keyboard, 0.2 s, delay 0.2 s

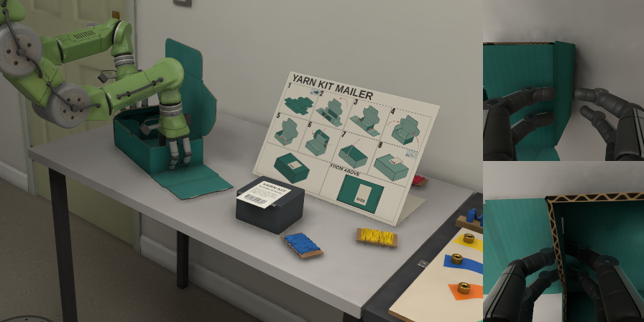R -150 623 1406, 8 100 6, -55 0 84, 0, tips 18 -6 145, 18 7 146, -18 7 143, -18 -6 143. L -294 561 1616, 25 90 -36, -50 44 75, 22, tips 18 20 131, 18 -18 129, -18 -19 129, -18 33 146. Base. Camera 642, 2 40 92, 100 -5 0

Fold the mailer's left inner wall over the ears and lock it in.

L> d3 f9 s4 i6 q1 j1 z4 index 0 -2 1
